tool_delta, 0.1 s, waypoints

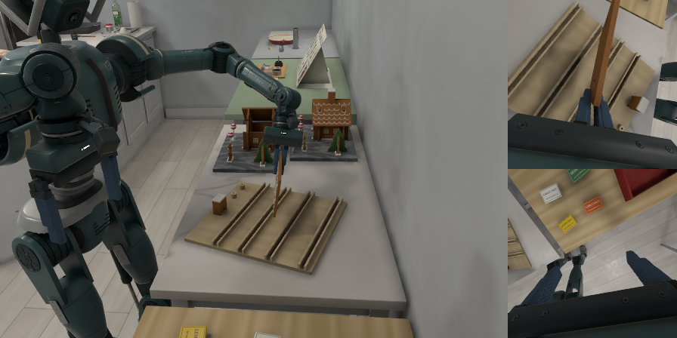R -257 337 538, 0 100 0, -38 0 -93, 110. L 48 574 1101, -16 87 -46, -99 -15 7, 7. Base. Camera 722, -2 46 89, 100 4 0

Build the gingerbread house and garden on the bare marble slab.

R500500500 L438532456503506466493 B500500500
